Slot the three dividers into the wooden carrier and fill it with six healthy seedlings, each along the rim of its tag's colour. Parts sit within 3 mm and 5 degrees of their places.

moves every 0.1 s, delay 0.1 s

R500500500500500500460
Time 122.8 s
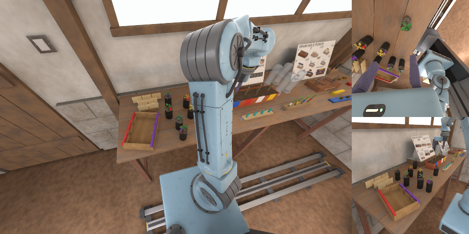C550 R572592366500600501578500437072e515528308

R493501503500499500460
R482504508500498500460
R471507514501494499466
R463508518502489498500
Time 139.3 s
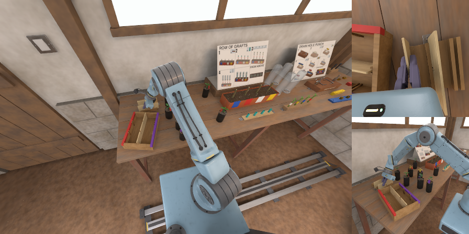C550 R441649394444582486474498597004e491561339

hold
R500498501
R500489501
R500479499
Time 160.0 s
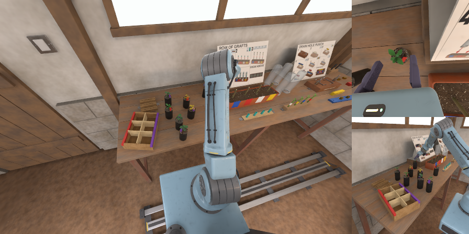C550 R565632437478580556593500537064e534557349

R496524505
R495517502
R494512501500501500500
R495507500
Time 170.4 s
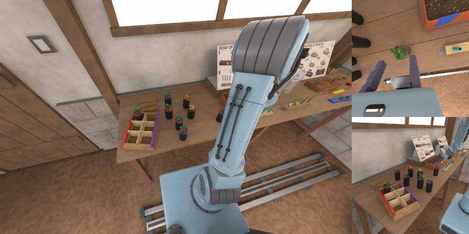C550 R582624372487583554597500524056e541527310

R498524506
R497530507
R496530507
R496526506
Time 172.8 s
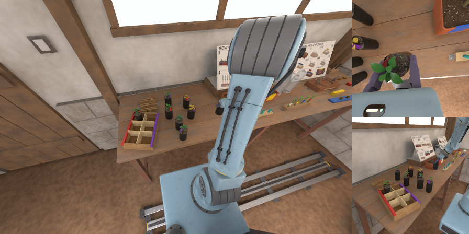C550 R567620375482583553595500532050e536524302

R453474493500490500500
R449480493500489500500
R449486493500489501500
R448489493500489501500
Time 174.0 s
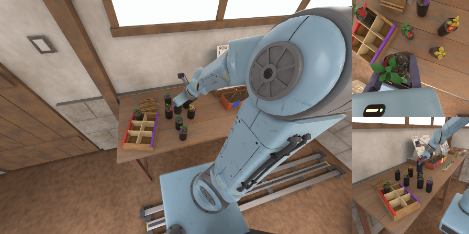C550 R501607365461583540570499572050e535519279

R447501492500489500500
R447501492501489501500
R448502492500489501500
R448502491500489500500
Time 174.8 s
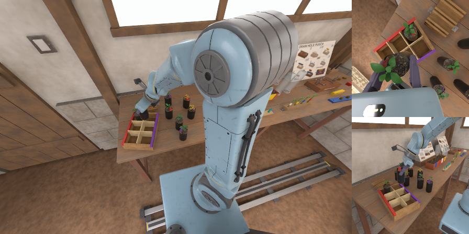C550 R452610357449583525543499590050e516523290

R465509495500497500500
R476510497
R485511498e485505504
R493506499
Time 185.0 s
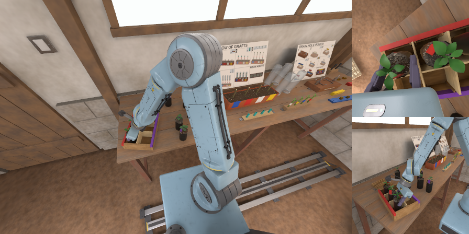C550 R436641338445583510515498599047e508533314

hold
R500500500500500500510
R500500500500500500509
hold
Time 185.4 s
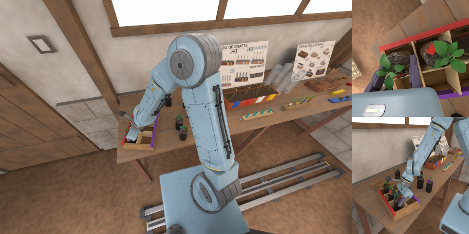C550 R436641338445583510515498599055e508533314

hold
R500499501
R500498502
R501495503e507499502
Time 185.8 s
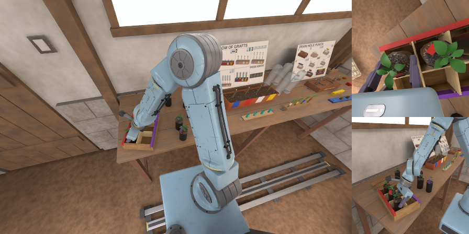C550 R436641338445583510515498599056e509533315

R503491501
R505489500
R505487499
R505486499
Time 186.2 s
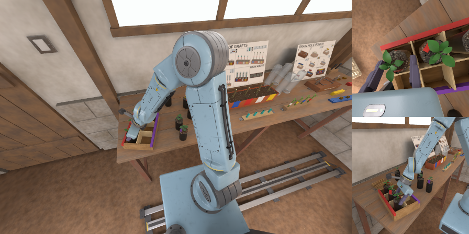C550 R438636339445583510515498599056e511530310

R510476501
R515465503
R521467514500503500500
R525478529500506500500
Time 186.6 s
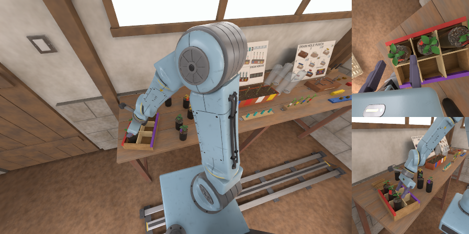C550 R443624340445583510515498599056e516524297

R527487540499509500500
R528492542500511500500
R528496543500512499500
R528498543500513499500
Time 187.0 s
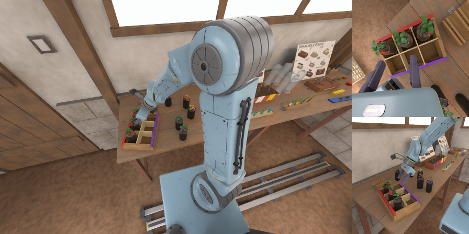C550 R456619357447583518529499596056e519524299

R528499543500513500500
R528499543500512500500
R528500543500512500500
R528501544500513500500
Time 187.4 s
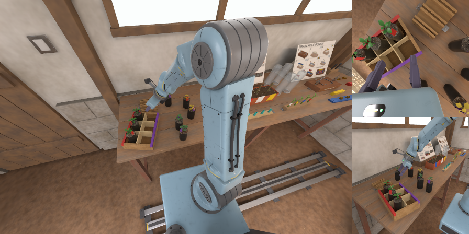C550 R466618373451583526545499589056e519526303

R528502543500513500500
R528502543501512500500
R527502542501512500500
R527503541500512500500
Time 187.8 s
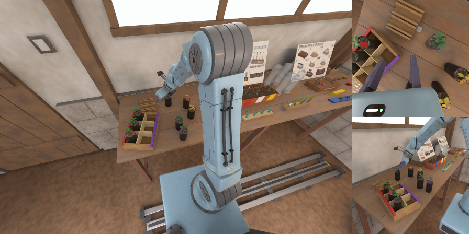C550 R479619393456583534561499579056e519529312

R523505536500509500500
R519506529500505500500
R514507521500503500500
R510509515
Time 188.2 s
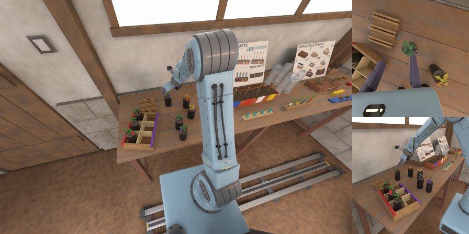C550 R490621410461583540572500570056e519535323

R505507508
hold
hold
R500500500
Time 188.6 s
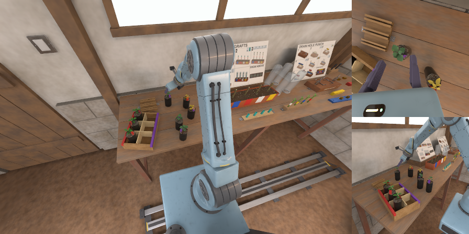C550 R492623413462583540572500569056e519537325

R500501500500500500508
R498508502
R496519504
R495527505
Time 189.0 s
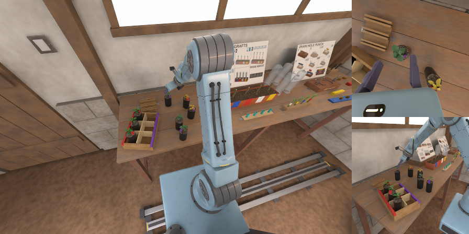C550 R491626414462583540572500569064e519538328

R494530505501500500500
R494528505
R495524503
R495518500
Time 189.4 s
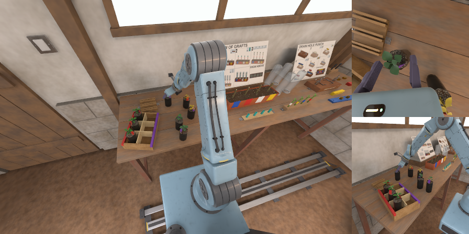C550 R489637416462583541572499569064e519543333

R494513498
R495507498
hold
hold
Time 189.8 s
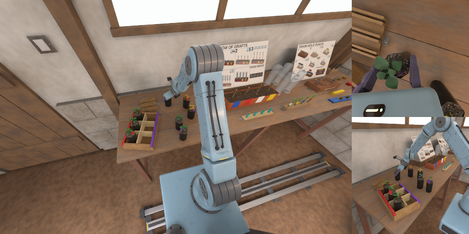C550 R487643416462583541572499569064e519546337

R500499500500500500473
hold
R500500500
hold
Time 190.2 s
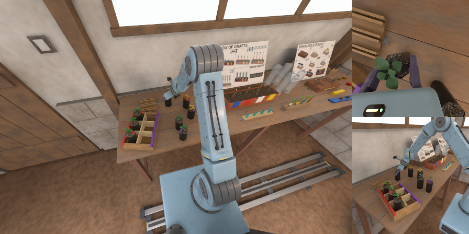C550 R487643416462583541572499569051e519546337

hold
hold
R500500500
R500492500
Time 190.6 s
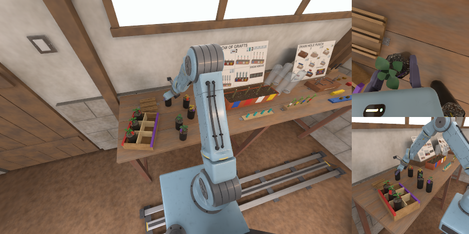C550 R487643415462583541572499569048e519546337

R500481500
R497469497500498500500
R494462493500497500500
R489460484500495500500
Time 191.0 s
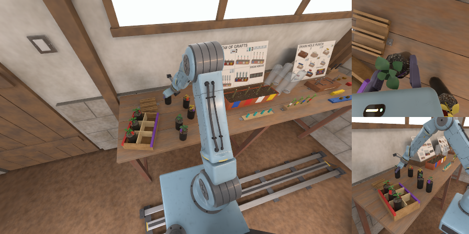C550 R486633414461583540571499571048e516540329

R484464476500494500500
R479472469500494500500
R477481464500493500500
R475487461500493501500
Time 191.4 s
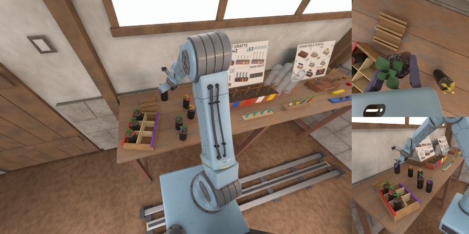C550 R478619403458583537564499577048e516532316

R475491461500493500500
R475495461500493500500
R475498462500494500500
R479499467500495500500
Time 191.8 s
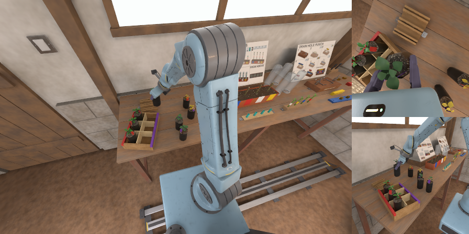C550 R467616385454583532556499583048e515527306

R482499472
R486499478500498501500
R489500483
R495500491
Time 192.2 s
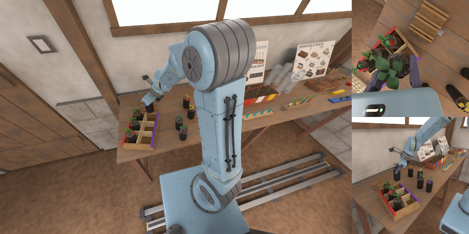C550 R460616375452582531552498585048e515526302

R498499497
hold
R500500500
R500501500
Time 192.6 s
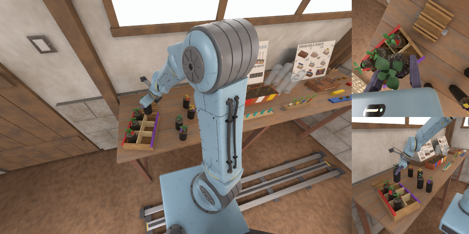C550 R459616372452582530552499586048e515526300

R500510501
R500521502e499506517
R500532502499500499500e499510525
R500538501
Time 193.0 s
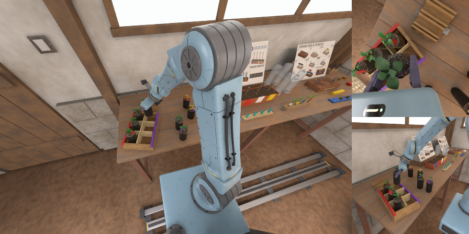C550 R459625373452583530552499585048e514528307

R499536500
R500531499
R501522499
R501515499
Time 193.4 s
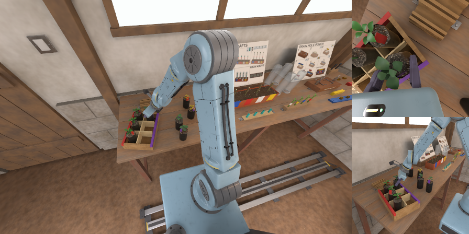C550 R458637373453583530552499585048e517533318

R501508499
R500502500
hold
hold
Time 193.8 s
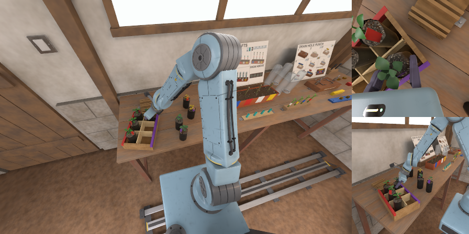C550 R459640373453583530552499585048e522536325

R500500500500500500510
R500500500500500500508
hold
hold
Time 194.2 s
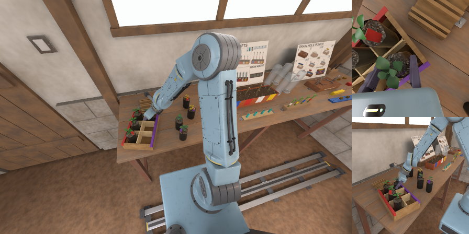C550 R459640373453583530552499585056e522536325

hold
R501499501
R502497502
R504488500
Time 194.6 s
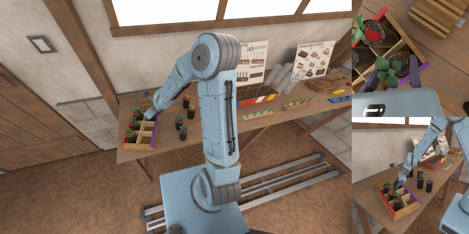C550 R459640374453583530552499585056e521535323

R508478497
R514470492500498500500
R521466490500497499500
R529472486500493499500
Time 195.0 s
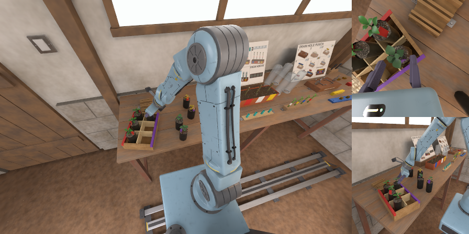C550 R465627371452583529550498587056e519527308

R536482481499488499500
R541490479499486499500
R542495478499485498500
R544498478499485498500
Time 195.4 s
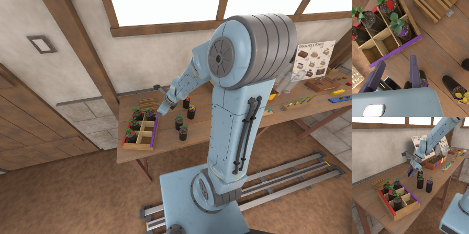C550 R482622362450584518531498595056e528523298

R543500479499486499500
R542501479499486499500
R541502479500486498500
R535503482500489499500
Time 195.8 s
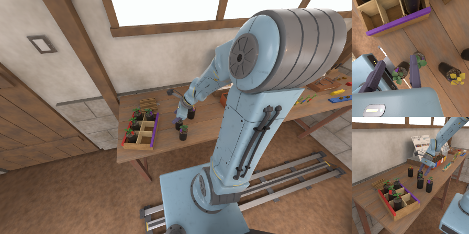C550 R501622352449586507511498599056e534521292

R530503485500491499500
R524505489
R517506492499498500500
R509505496
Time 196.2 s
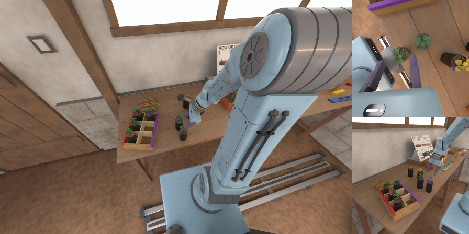C550 R512624347449586503502498600056e537521290

R503502499
hold
hold
R498511501500500499508
R495521501
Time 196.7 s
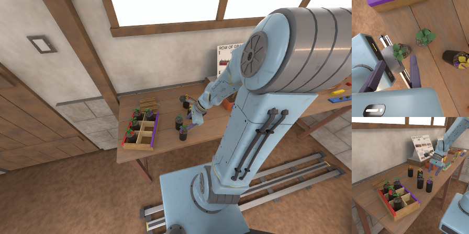C550 R513625347449586502502498600056e537521293

R493528501500500500500
R493530499
R493528498
R494523497
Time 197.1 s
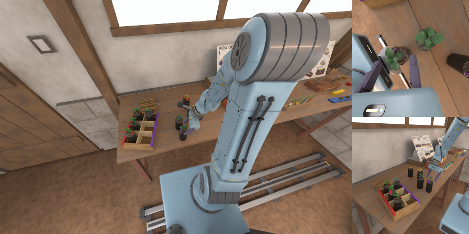C550 R510637347449586502502499600064e536525305

R496517496
R497512495
R499505496
hold
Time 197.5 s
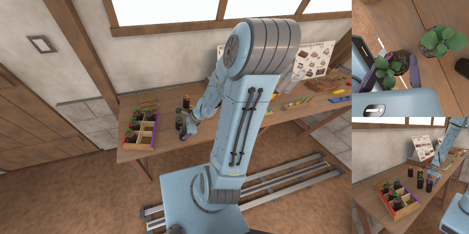C550 R508644345449586502502499600064e536527310

R500500500
hold
R500500500500500500473
hold
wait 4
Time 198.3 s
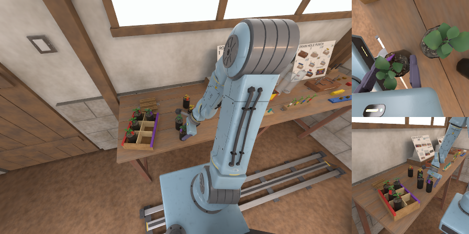C550 R508644345449586502502498600060e536527310

hold
hold
R500498500
R500489500
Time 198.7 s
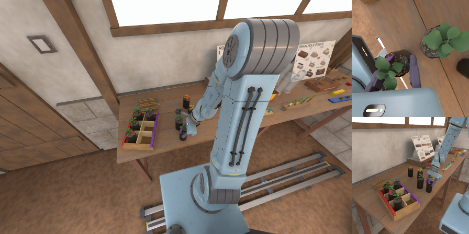C550 R508644345449586502502499600048e536527309

R499478501
R495467501500502500500
R489460503500504500500
R478461504500505500500
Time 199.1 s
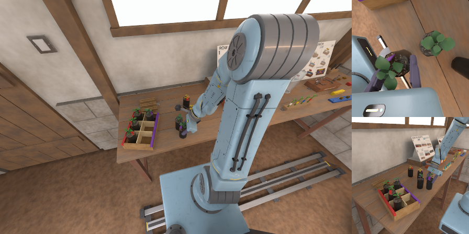C550 R507633345450586504504498600048e535522295

R469466507500506500500
R461473508500507501500
R458481508500507501500
R455488509500506500500
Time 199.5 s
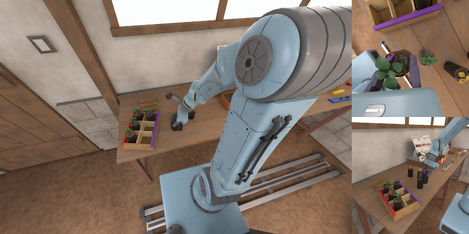C550 R492619348450586508514498599048e532520287

R453493509500506500500
R454497508500507501500
R456499508500506501500
R462500507500505500500
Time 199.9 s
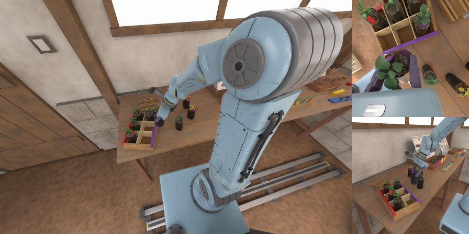C550 R472616352450586513524499597048e527521291

R468500507500503500500
R475500505
R481501503500501501500
R490500502
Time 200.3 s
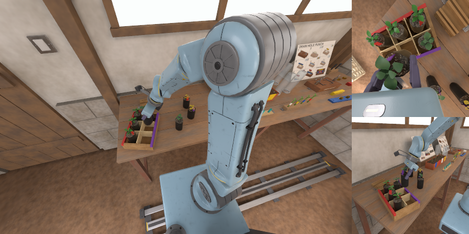C550 R458616354451586515527499596048e521523295

R498500501500500500500
R501500500
hold
R500501500
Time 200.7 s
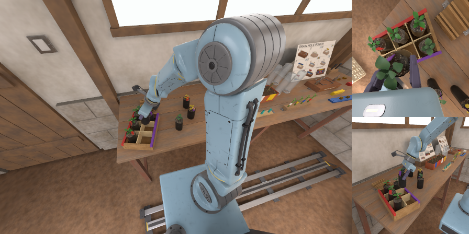C550 R457616354451586515528499596048e521523296

R501512501
R501525502
R500534502
R500538500
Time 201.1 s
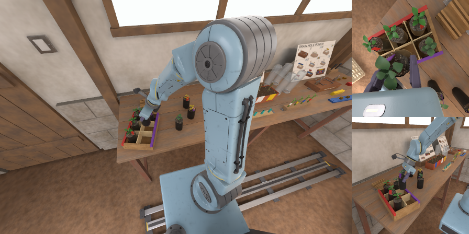C550 R457624355451586515528499596048e519526303

R500535500
R501529500e506513532
R501520500e509511527
R500513500500500500500e508509519
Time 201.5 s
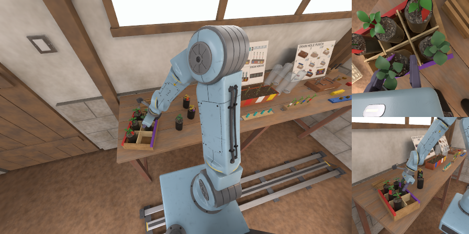C550 R457638355451586516528499596048e520531317

R500507499e504505510
Re501501503
hold
hold
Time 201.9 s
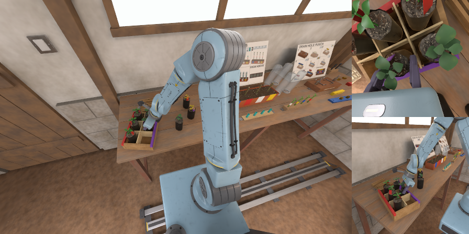C550 R457641355451586516528498596048e522533319

R500500500500500500510
R500500500500500500508
hold
hold
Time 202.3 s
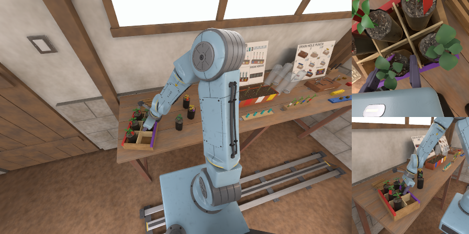C550 R457641355451586516528498596056e521533319

hold
R500499501
R501495502
R506485501
R511474499
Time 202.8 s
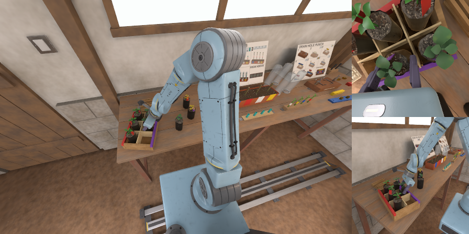C550 R458638356451586516528498596056e521531315

R517467498
R524466499500501500500
R536477502500504500500
R545491505500507500500
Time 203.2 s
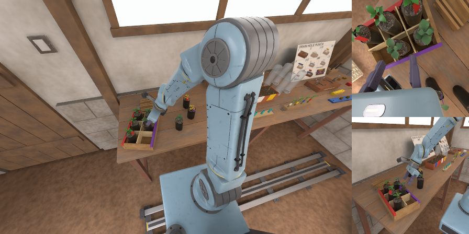C550 R467625355451586517529498596056e523525302

R550498508500509500500
R551499508500510500500
R549500508500509500500
R547500507499509500500
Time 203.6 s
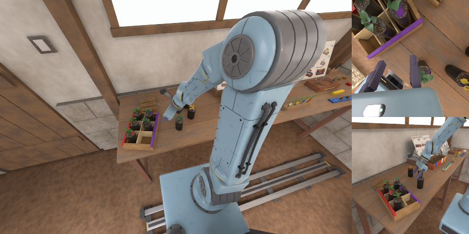C550 R492624359454585524543498590056e532522294

R542500506499508499500
R535500505500506499500
R528501505
R520500503500502500500
